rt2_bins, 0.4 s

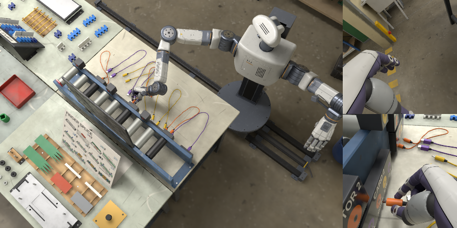R 608 -550 59, 57 -17 -81, -30 -95 -1, 2, tips 13 35 125, 16 59 126, 6 45 63, -10 43 56, -22 42 51. L 451 399 417, 0 0 -100, -100 0 0, 96, tips 15 12 123, 21 -106 124, 4 -106 125, -13 -107 122, -28 -104 102. Base. Camera 1171 133 1880, -31 -22 -93, -52 85 -3

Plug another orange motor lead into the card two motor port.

0 134 127 128 128 128 123 254 128 128 128 128 128 128 128 128 128 128 128 128 128 128 128 128 128 128 128 128 128 0 128 128 128 128 128 128 128 128 128 128 128 128 128 128 128 128 128 128
